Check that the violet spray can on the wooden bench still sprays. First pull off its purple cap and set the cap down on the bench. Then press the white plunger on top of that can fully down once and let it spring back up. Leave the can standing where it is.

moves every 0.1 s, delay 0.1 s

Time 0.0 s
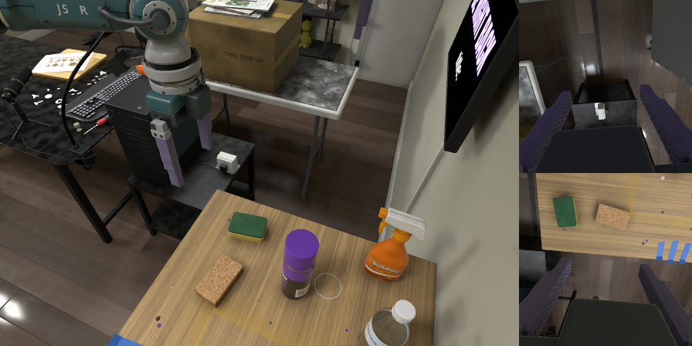C546 R478593344500600500461500408080e423521339 L572590468500600500460500408080e524527497

hold
R503498498500498498500 L497500493498501498500
R508496495499495494500 L492499481495503496500
R511494493499493491500 L486499468492506493500
R512494493499493491500 L481499458490508491500
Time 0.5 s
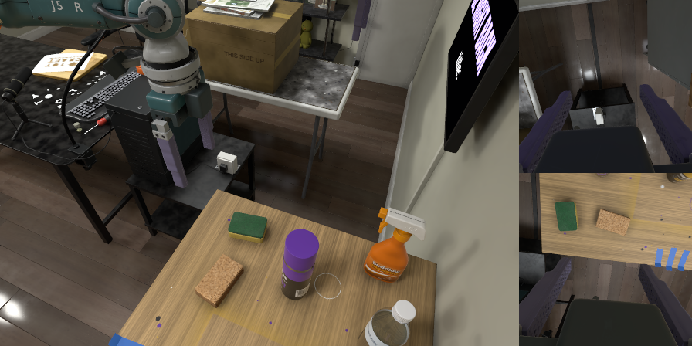C546 R480592343505600499465501406080e423520339 L570590462504600496458498409080e523528498

R513493493500493491500 L478499452488509489500
R513494494500493490500 L477498450487509489500
R513493493499493490500 L477497449487510489500
R512493493499492490500 L477497449487510489500
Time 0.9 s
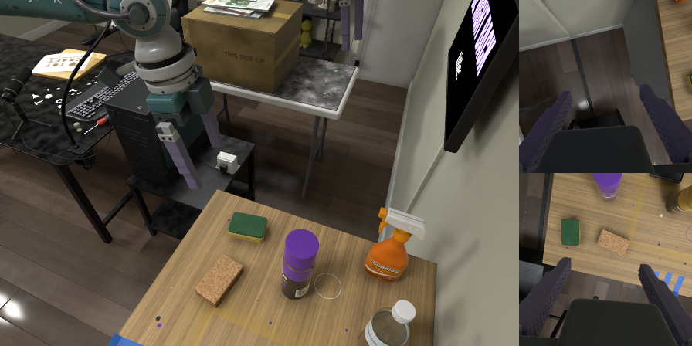C546 R485589340519598500475505403080e420516337 L561589443518596478446491416080e517534501

R512493493499492490500 L478497449487509489500
R512494493499493491500 L476497449487509489500
R513493493499493491500 L476496449487510489500
R513493493500493490500 L476496450487510489500
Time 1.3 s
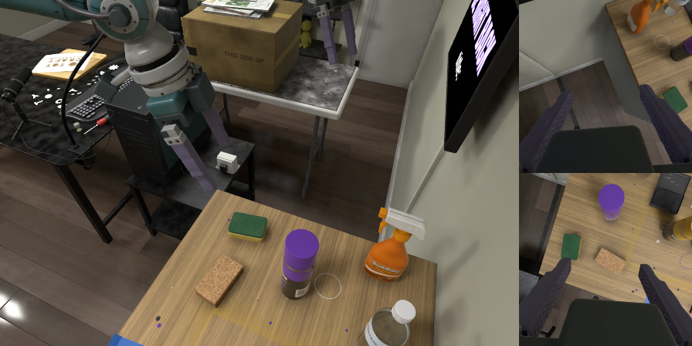C546 R490586337531595501486506401080e419512336 L551588422528587459433487427080e512540498

R512493494500493490500 L477496450487509489500
R512493494499493490500 L476496450487509489500
R512492494499492490500 L476496449487510488500
R512493494499492491500 L476496451487510488500
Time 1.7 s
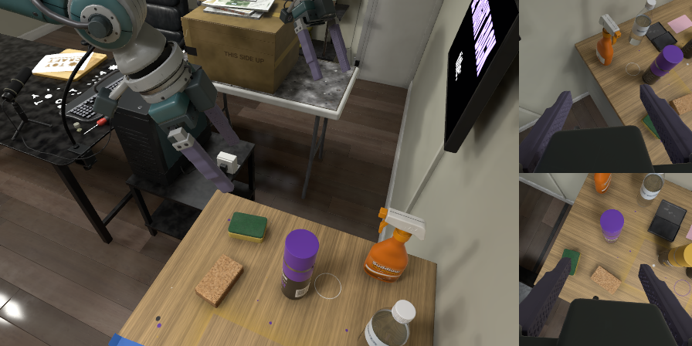C546 R495583335544590505498506400080e418508336 L542586401534572440422486439080e506546491

R512493493499493491500 L475496451487509489500
R512493494500493490500 L475495451487509489500
R511492494499493490500 L475495451487509489500
R512492493499493490500 L475495451487510488500
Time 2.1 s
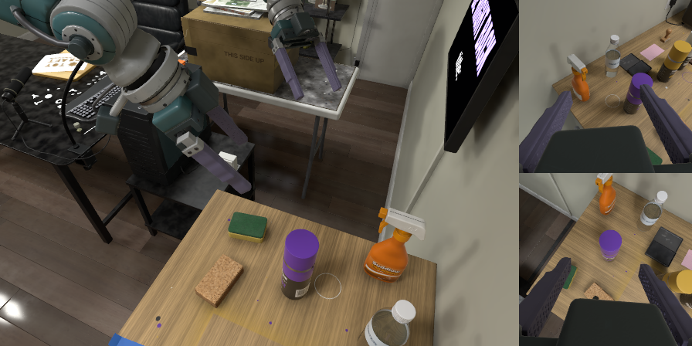C546 R500580332555583509509505401080e417507336 L532584381535554424413490452080e498550482

R512492494499492491500 L475496452488509489500
R512492494499492490500 L476496455488509489500
R511493495499493491500 L479496461490508491500
R510494495500494491500 L484498470492506493500
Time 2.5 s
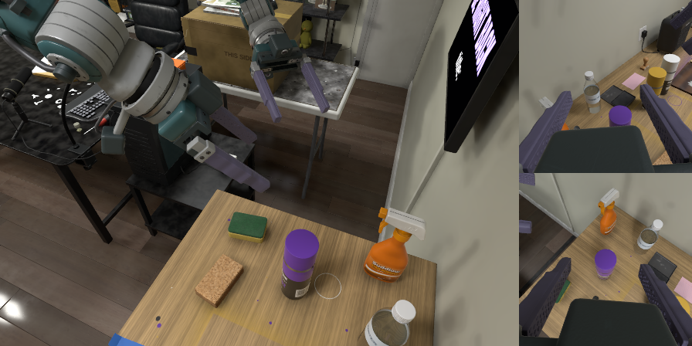C546 R505577330564575515520502402080e417510336 L521582361532534412406497465080e490551469

R508495496500495494500 L491499482495503496500
L495501493
hold
hold
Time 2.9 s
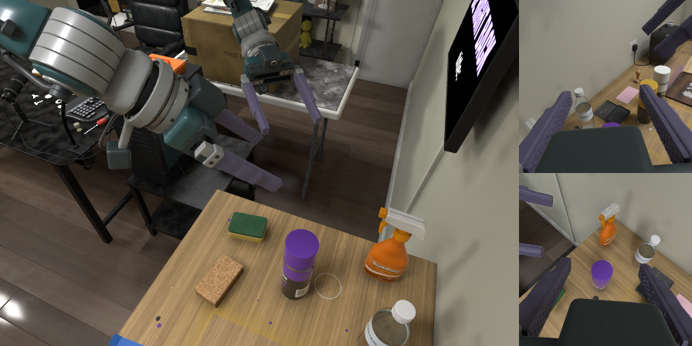C546 R507575328568571519526501403080e418515338 L518581355530527408405500469080e486550461

hold
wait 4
Re499501499 Le504504502
hold
Re498501498 Le504507503
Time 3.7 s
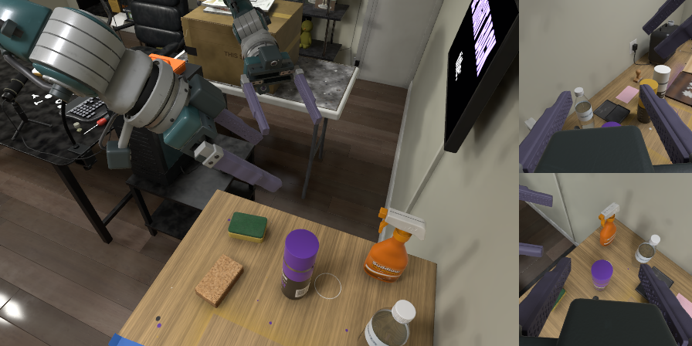C546 R507575328568571518525500403080e418515338 L518581355530527409405499469080e486550461

Re499500498 L500498500e503508503
R500500500e498501498 Le504510503
Re498500498 Le504509503
Re498500498 Le504510503
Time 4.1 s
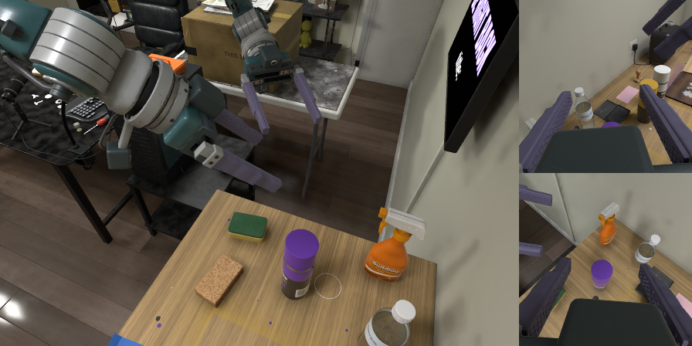C546 R507575328568571518525500403080e417515337 L518581355530528409405499469080e488553463

Re499500498 Le504511502
Re499500498 Le505511502
Re499499498 Le505511502
Re499498497 Le505512502
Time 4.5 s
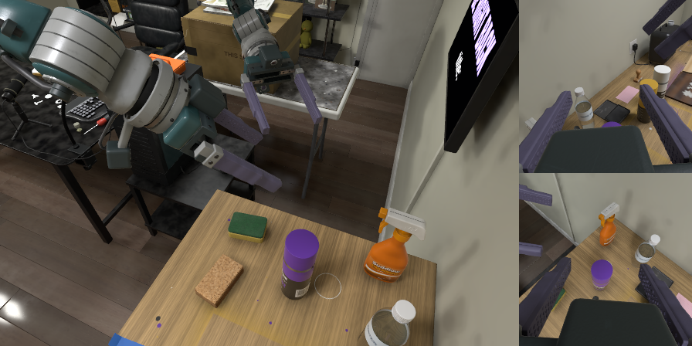C546 R507575328568571518525500403080e417515336 L518581355530528409405499469080e489558464

Re499498498 Le505512502
Re499501499 Le505512501
Re497508500 Le505512501
Re495515502 Le504512501
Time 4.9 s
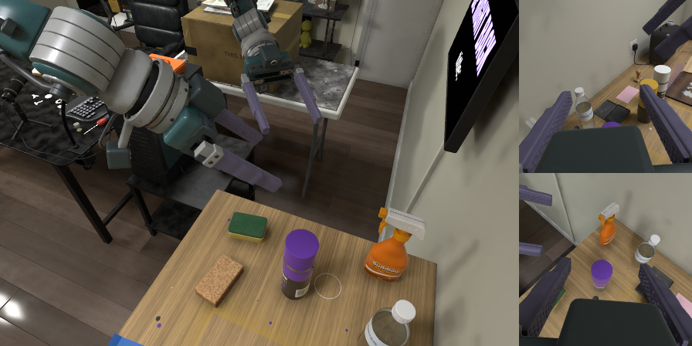C546 R507575328568571518525500403080e417515335 L518581355530528409405499469080e492563465

Re495517502 Le504511500
Re496516502 Le504511500
Re497514502 Le504510500
Re497513501 Le503509500
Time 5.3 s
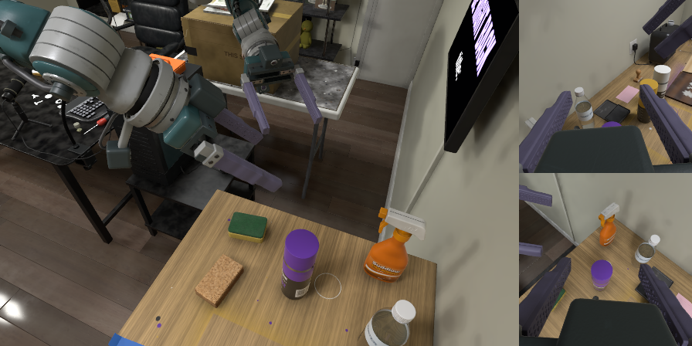C546 R507575328568571518525500403080e415521336 L518581355530528409405499469080e493567465

Re498511501 Le503508499
Re498510501 Le503508499
hold
Re499508501 L500501500e502506499
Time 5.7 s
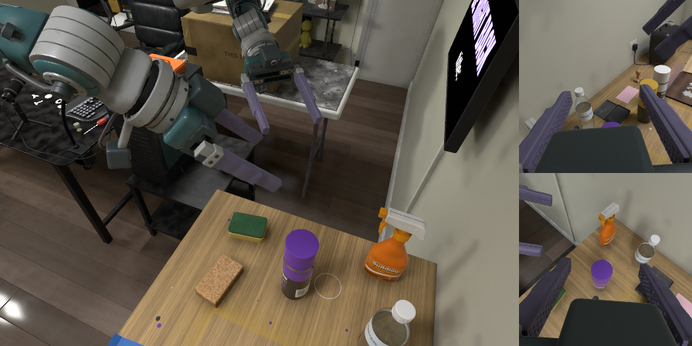C546 R507575328568571518525500403080e414526336 L518581355530528409405499469080e495571465

Le502506499
L500501500
hold
hold
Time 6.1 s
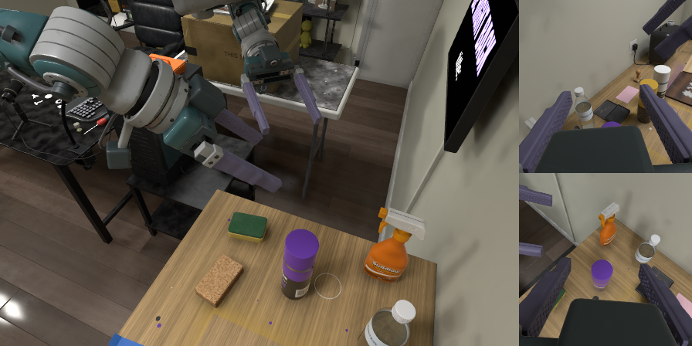C546 R507575328568571518525501403080e414528336 L518581355530528409405499469080e495573464

hold
hold
R500501500e499503500 L500501500e500503500
R500504500e499505500 L500504500e500505500
R500507500e499508500 L500507500e501508500
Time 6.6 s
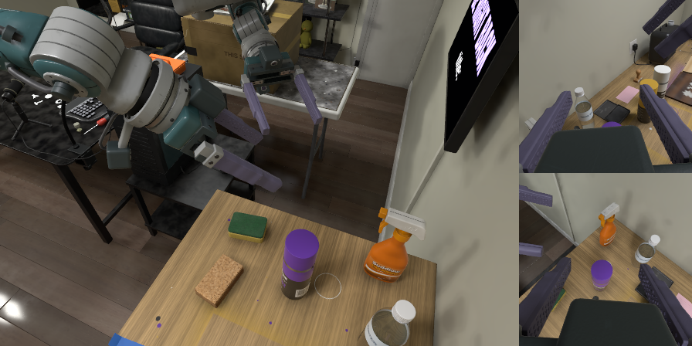C546 R507576328568571518525500403080e414529336 L518582355530528409405499469080e495573464

R500511500e500511500 L500510500e501511500
R500515500e500516500 L500515500e500516500
R500519500e500519500 L500519500e500519500
R500523500e500521500 L500523500e499521500
